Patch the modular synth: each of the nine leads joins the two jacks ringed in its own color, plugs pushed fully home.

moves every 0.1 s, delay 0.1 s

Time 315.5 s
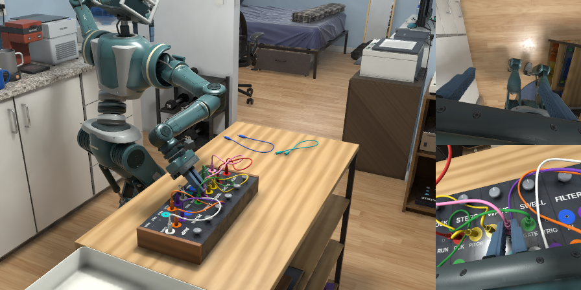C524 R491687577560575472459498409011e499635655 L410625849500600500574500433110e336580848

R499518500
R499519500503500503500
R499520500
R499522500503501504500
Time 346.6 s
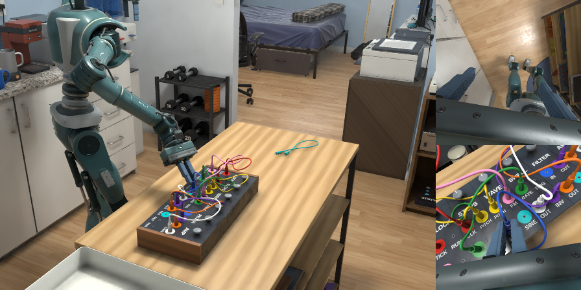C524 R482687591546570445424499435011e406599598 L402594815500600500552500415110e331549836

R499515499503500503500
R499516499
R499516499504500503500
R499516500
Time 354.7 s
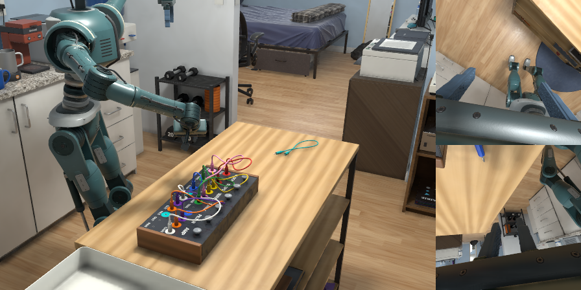C524 R477675650493571570400500490028e414605594 L449593777500600500497500400110e401549834

hold
hold
hold
R502488491497508500500
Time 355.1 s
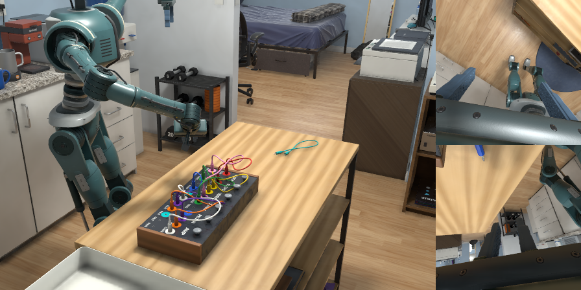C524 R476675650493571570400500490028e414605594 L449593777500600500497500400110e401549834

R503478482493516500500
R503480476491521500500
R503492475490523501500
R503516476491522502500
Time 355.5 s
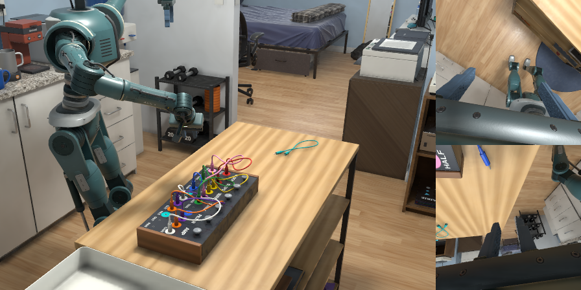C524 R478668643509577563401500514028e407600589 L449593777500600500497500400110e401549834

R503537478492520502500
R502550480493517503500e503507502
R502553482494515502500e510510505
R501544486496512502500
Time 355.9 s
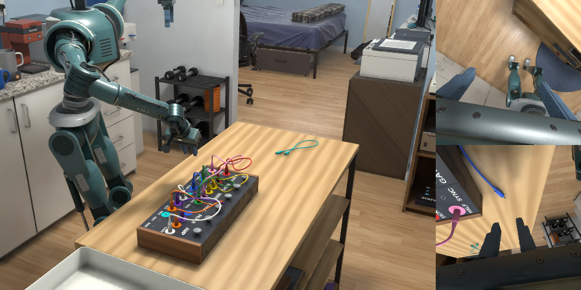C524 R479684634522584549409500541028e403600588 L449593777500600500497500400110e401549834

R500532490497508502500
R500517495498505501500
R500506499
hold
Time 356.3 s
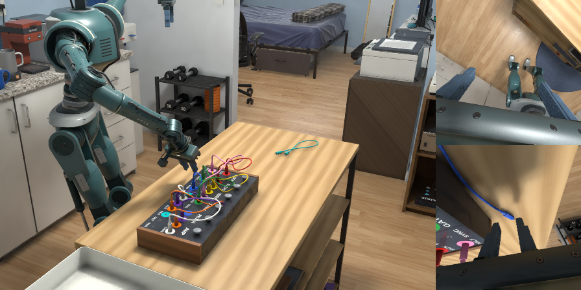C524 R479695630525587543414500551028e406604590 L449593777500600500497500400110e401549834

hold
hold
hold
R500499500
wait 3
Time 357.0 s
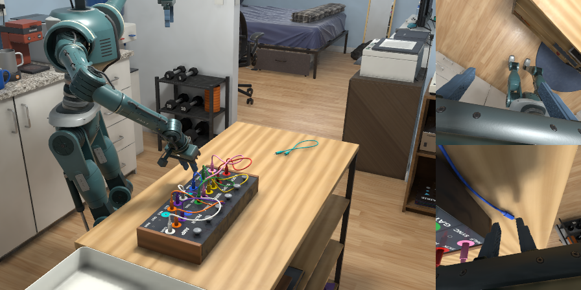C524 R479695630525587543414500550028e406604590 L449593777500600500497500400110e401549834

R503506504500500500508
R505512508
R505516511
R504517510
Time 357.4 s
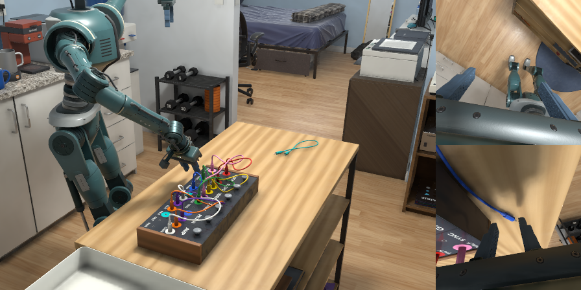C524 R480698632525587543414500550036e408605591 L449593777500600500497500400110e401549834

R503516507
R502513504
R502510502
R501507501
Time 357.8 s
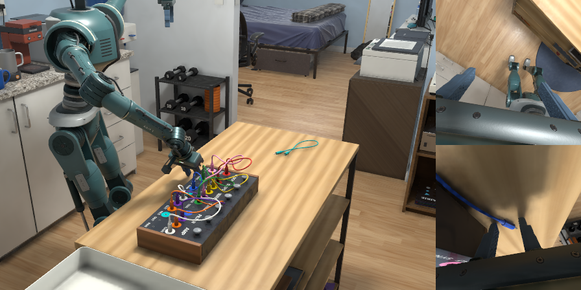C524 R481705635525587543414500550036e412609594 L449593777500600500497500400110e401549834

R501504501
R500503501500500500465
hold
hold
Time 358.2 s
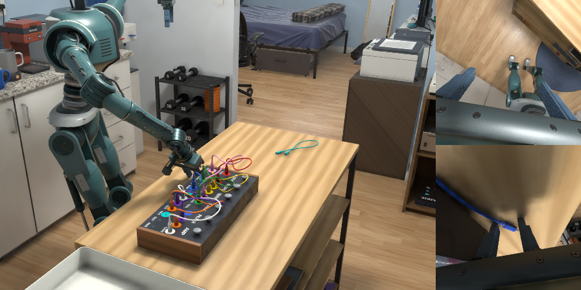C524 R482705635526586543414501551028e412610594 L449593777500600500497500400110e401549834

hold
R497503502500500501500
hold
hold
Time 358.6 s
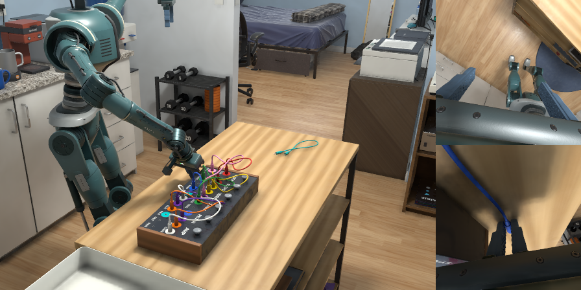C524 R482705635526586543414501551011e413610594 L449593777500600500497500400110e401549834

hold
R499490500
R500478498499498500500
R501465492496496501500e494476492
R497460485494492503500e496474493
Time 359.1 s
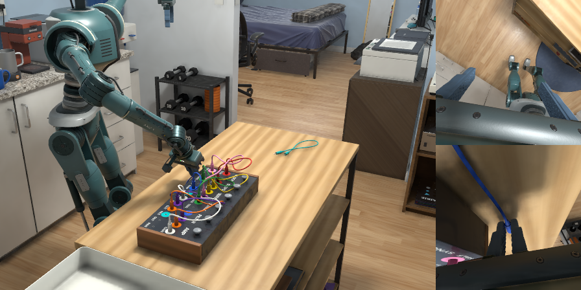C524 R482701635526587543413501550011e411608593 L449593777500600500497500400110e401549834

R496456475490486505500e495475494
R495455466485480506500
R495456459481477506500
R495460455480475505500
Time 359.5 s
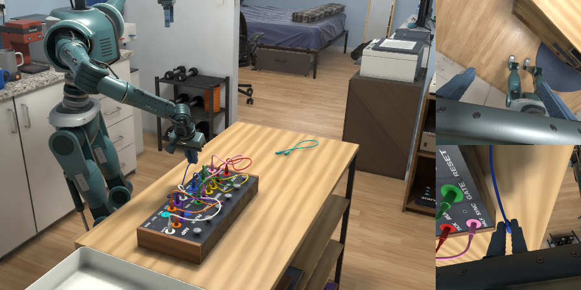C524 R481683625513593533405502533011e409597590 L449593777500600500497500400110e401548834

R496469454479475503500
R497478453478474501500
R498487453478474499500e497490499
R498493452478474498500e493492497
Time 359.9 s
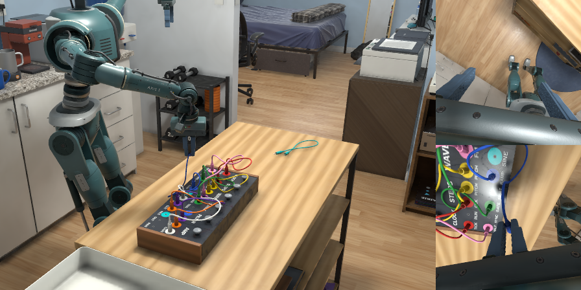C524 R479670606502600506400502496011e408591590 L449593777500600500497500400110e401548834

R499497453479475495500
R501499454480475493500
R502499454480475491500
R503498456481475489500
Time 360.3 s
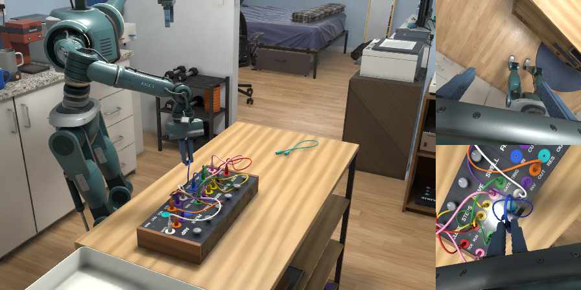C524 R479668586511597477409501459011e403590587 L449593777500600500497500400110e401549834

R503498456482474487500
R503498457484474485500
R503499459485475484500
R504500463487477484500
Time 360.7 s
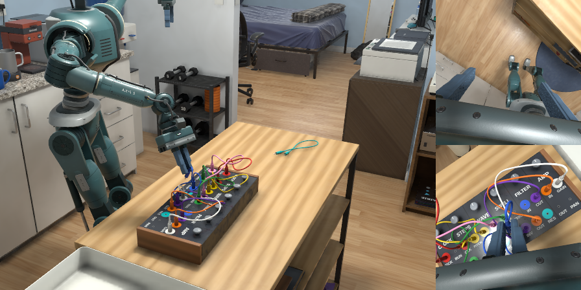C524 R480667568539584463431500428011e389593583 L449593777500600500497500400110e401549834

R504507468490480486500
R503514475494485488500
R501522486496491493500
R501527494498496496500
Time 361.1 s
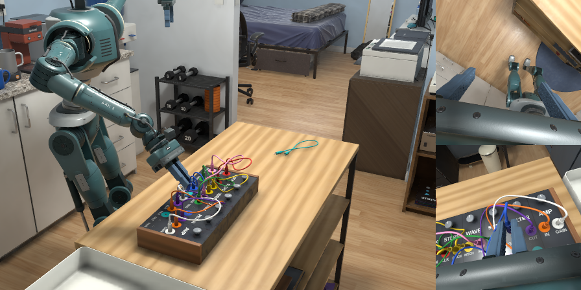C524 R481670554565568467455500411011e381595582 L449593777500600500497500400110e401549834

R501525499
R500520500
R500511500500500500500
R500504501
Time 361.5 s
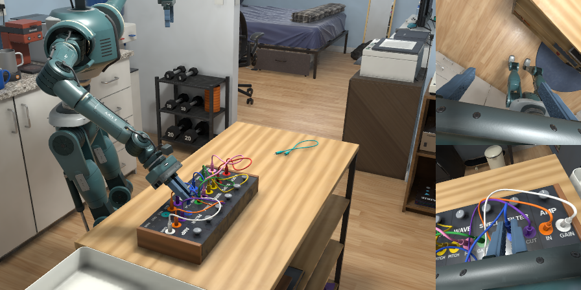C524 R481680553569565468458500409011e386598583 L449593777500600500497500400110e401549834

hold
hold
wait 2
R500499499
R500499498
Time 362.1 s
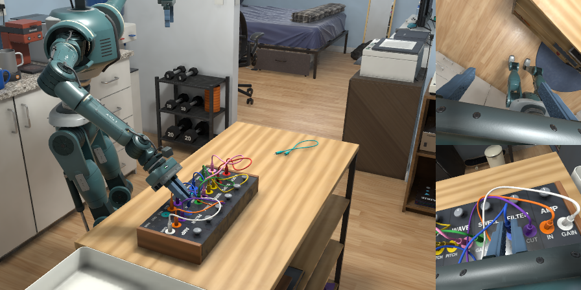C524 R481681553569565468459500409011e386598583 L449593777500600500497500400110e401549834

hold
hold
hold
R500501501498500497500
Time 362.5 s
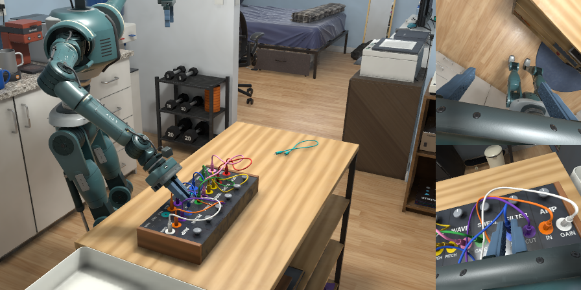C524 R481681552569565468458500409011e386598583 L449593777500600500497500400110e401549834

R499502501496500493500
R497504500495500490500
R497502500494500489500
R498501502495499490500
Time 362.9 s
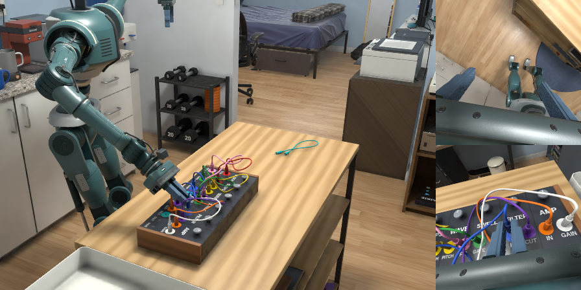C524 R480682552575556465458499409011e384601583 L449593777500600500497500400110e401549834

R500500502498499494500
R500501501
hold
hold
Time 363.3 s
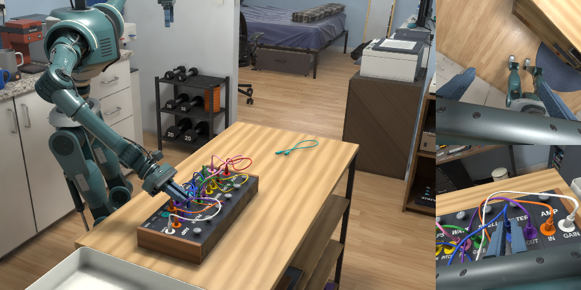C524 R480682553579549464459499409011e384603583 L449593777500600500497500400110e401549834

R499501500
R498502499
R498503499499501500500
R499505499
R500507500500500500500
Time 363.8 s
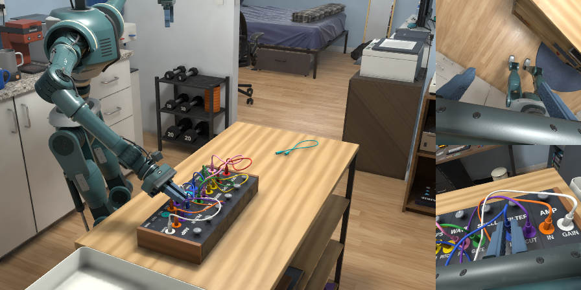C524 R480682553579549463458498409011e384603583 L449593777500600500497500400110e401549834

R500507500
R500508500
R499509500
R499510500501500501500
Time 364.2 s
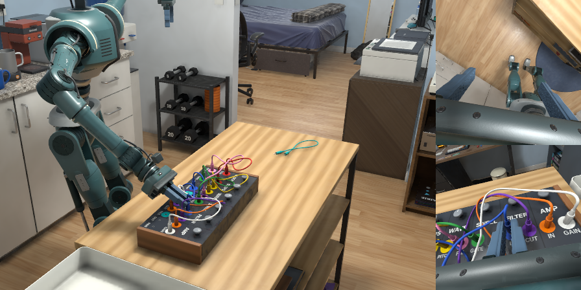C524 R480684553579549463458498409011e385604584 L449593777500600500497500400110e401548834

R499512500501499502500
R499513500
R498513500501499502500
R498515500
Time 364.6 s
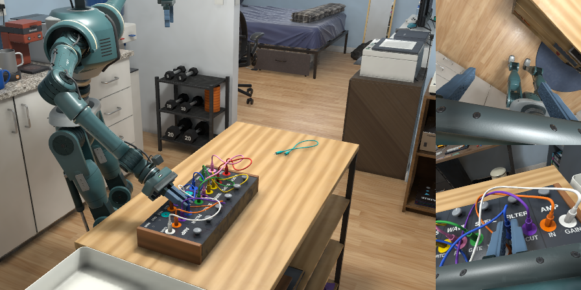C524 R480685553579549463458498409011e386605584 L449593778500600500497500400110e401548834

R498518500502499504500
R498519500
R498521500
R498521500502499504500
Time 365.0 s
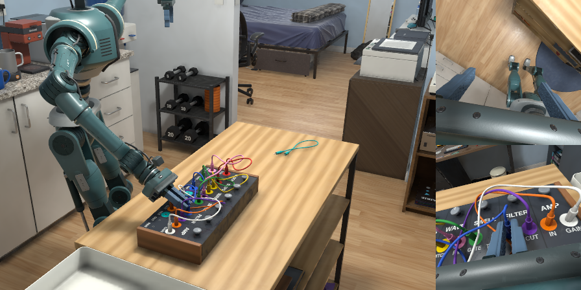C524 R480687553578550463458498409011e386606584 L449594778500600500497500400110e401549834

R497522500
R497522500502499504500
R501503498500500500500
hold
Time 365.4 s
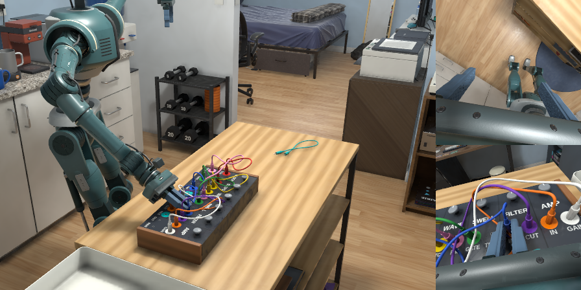C524 R480688553578550462457498410011e387607584 L449594778500600500497500400110e401549834

hold
hold
hold
hold
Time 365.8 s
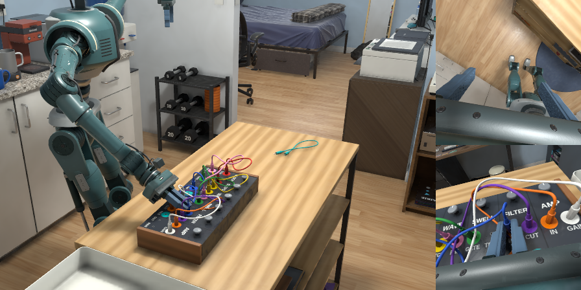C524 R480688553578551462457498410011e387607584 L449593777500600500497500400110e401549834

R501501499500499499500
R501500500500498498511
hold
hold
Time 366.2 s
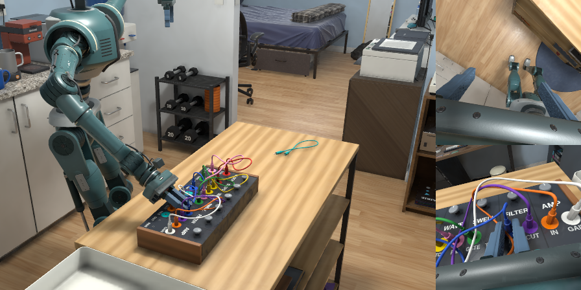C524 R480688553579550463458499409020e387607584 L449593777500600500497500400110e401549834

hold
R499498502
R493490504
R485481506
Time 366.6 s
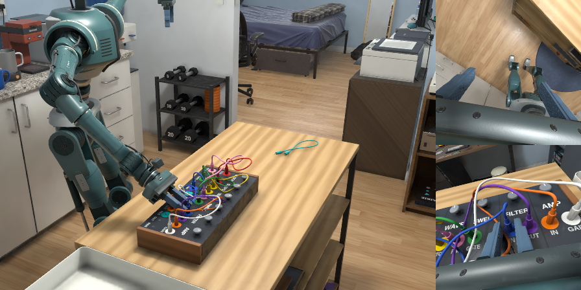C524 R480687553579549464459499409022e386607584 L449593777500600500497500400110e401549834

R480473508
R478471510
R482476509
R487483506
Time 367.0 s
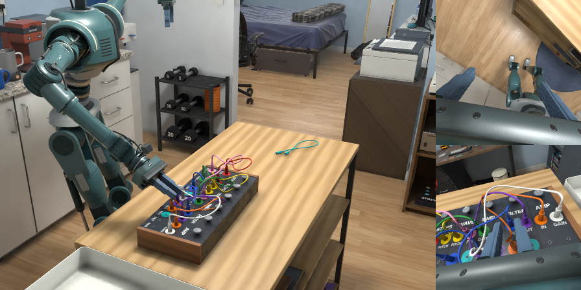C524 R471676557579549464459499409022e377598582 L449593777500600500497500400110e401548834

R494491504
hold
R500500500
hold
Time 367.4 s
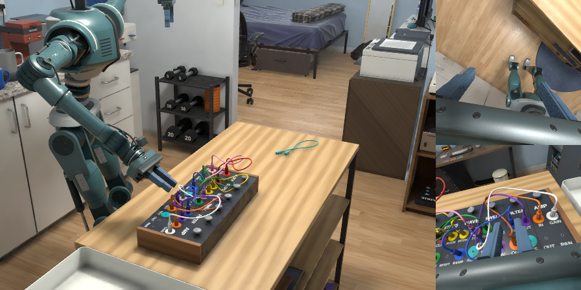C524 R469673558579549464459499409022e372594582 L449593777500600500497500400110e401549834

R500497500500500500506
R500484500
R500468500
R499454500
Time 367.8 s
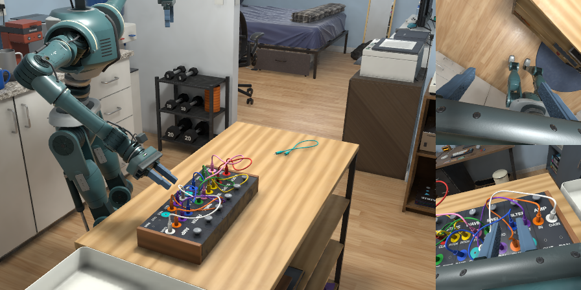C524 R469668558579549464459499409028e371592582 L449593777500600500497500400110e401549834

R500447500
R500445500500500501500
R500448500
R500459500
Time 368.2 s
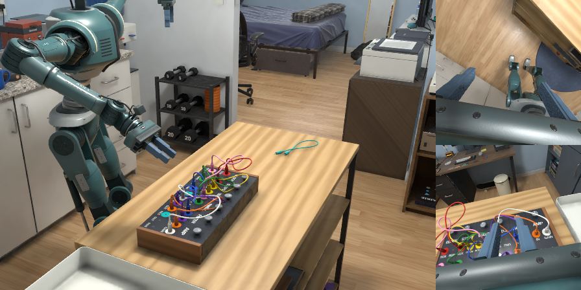C524 R469646558579550463459499409028e362582584 L449593777500600500497500400110e401549834

R500471500
R500484500
hold
hold
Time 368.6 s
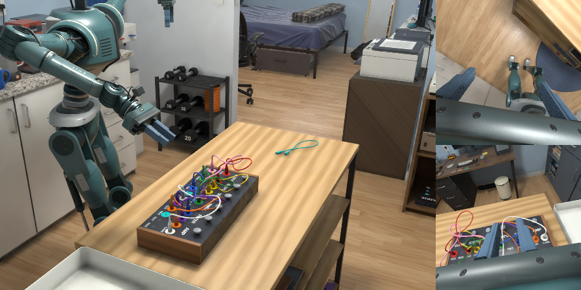C524 R469635558579550464459499409028e360573586 L449593777500600500497500400110e401548834

hold
R500500499
hold
B502501505
B507503515
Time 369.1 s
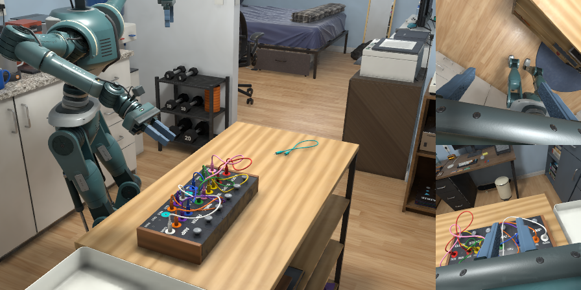C524 R469635558579549464459499409028e360573586 L449593777500600500497500400110e401549834

B512506527
B517508537
B522510546
B526512555
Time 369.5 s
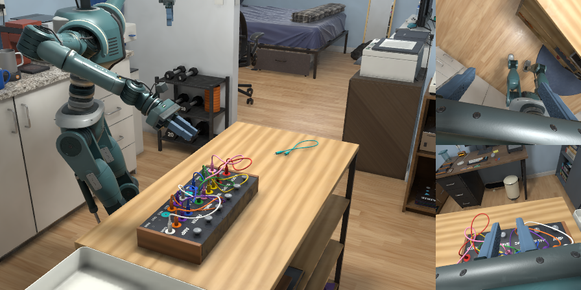C524 R488635570582549471467499406028e374573588 L449593787500600500506500400110e398549838

B528514563
B531516570
B534517574
B536518578
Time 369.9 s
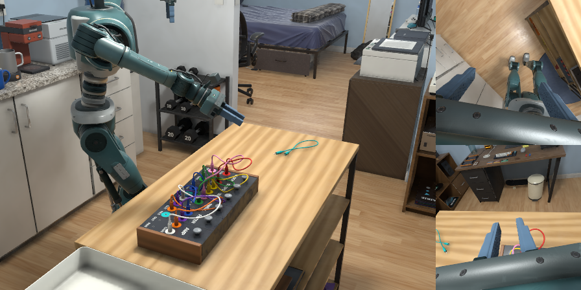C524 R527635603586549487485499401028e409573598 L447593808500600500524500403110e387549848

B536518581
B536519581
B536518579
B535518577
